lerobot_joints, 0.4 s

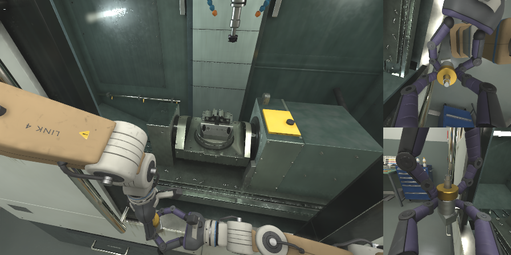R joints 5 28 -56 105 -8 0 109, 309 29 1099, 43 89 -16, 90 -44 0, 28, tips 0 -23 145, 0 21 146. L joints 115 -13 -127 102 -45 16 -160, 310 33 1132, 0 0 -100, -100 5 0, 35, tips 0 25 145, 0 -26 146. Torso joints 749. Base. Head -15 40. Camera 97 -24 1629, 74 -20 -64, -26 -97 0
{"right_j1.pos": 4.7, "right_j2.pos": 28.3, "right_j3.pos": -55.9, "right_j4.pos": 104.6, "right_j5.pos": -8.4, "right_j6.pos": 0.1, "right_j7.pos": 108.6, "right_grip.pos": 22, "right_thumb_x.pos": 0.0, "right_thumb_y.pos": -23.0, "right_thumb_z.pos": 144.9, "right_index_x.pos": 0.0, "right_index_y.pos": 21.3, "right_index_z.pos": 145.7, "left_j1.pos": 114.6, "left_j2.pos": -12.8, "left_j3.pos": -126.6, "left_j4.pos": 101.7, "left_j5.pos": -44.9, "left_j6.pos": 15.6, "left_j7.pos": -160.1, "left_grip.pos": 27, "left_thumb_x.pos": 0.0, "left_thumb_y.pos": 25.4, "left_thumb_z.pos": 145.5, "left_index_x.pos": 0.0, "left_index_y.pos": -25.8, "left_index_z.pos": 146.5, "t1.pos": 749.4, "forward.pos": 0.0, "left.pos": 0.0, "turn_left.pos": 0.0, "pan.pos": -15.0, "tilt.pos": 39.9}

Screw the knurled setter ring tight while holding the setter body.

{"right_j1.pos": 4.8, "right_j2.pos": 28.3, "right_j3.pos": -55.8, "right_j4.pos": 104.6, "right_j5.pos": -8.5, "right_j6.pos": 0.2, "right_j7.pos": 108.7, "right_grip.pos": 10, "right_thumb_x.pos": 0.0, "right_thumb_y.pos": 8.4, "right_thumb_z.pos": 129.5, "right_index_x.pos": 0.0, "right_index_y.pos": -21.4, "right_index_z.pos": 120.3, "left_j1.pos": 114.7, "left_j2.pos": -12.7, "left_j3.pos": -126.5, "left_j4.pos": 101.8, "left_j5.pos": -44.9, "left_j6.pos": 15.6, "left_j7.pos": -160.1, "left_grip.pos": 38, "left_thumb_x.pos": 0.0, "left_thumb_y.pos": 32.5, "left_thumb_z.pos": 145.4, "left_index_x.pos": 0.0, "left_index_y.pos": -32.8, "left_index_z.pos": 146.1, "t1.pos": 749.6, "forward.pos": 0.1, "left.pos": 0.0, "turn_left.pos": 0.0, "pan.pos": -15.0, "tilt.pos": 39.9}
